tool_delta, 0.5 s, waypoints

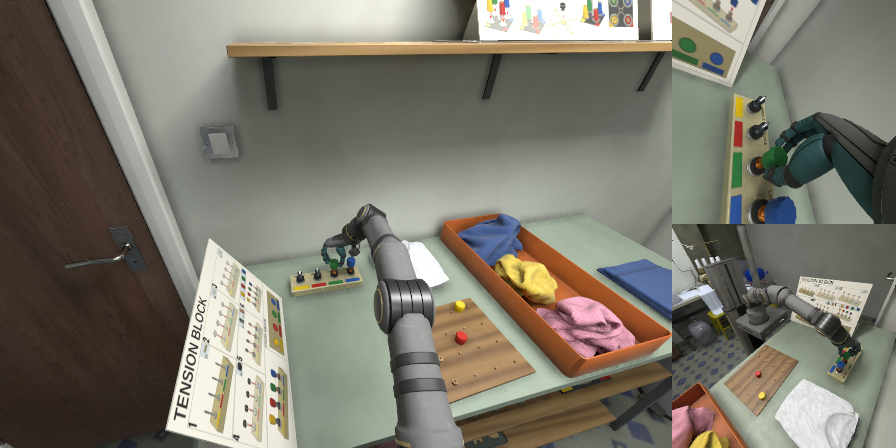R -6 589 666, 0 100 1, -87 0 49, 30, tips 13 18 105, 20 60 106, 6 61 106. Base. Camera 1482, 0 56 83, 100 0 0

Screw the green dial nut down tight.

R500500500500500496478t501509498i500493499m500493498 B500500500
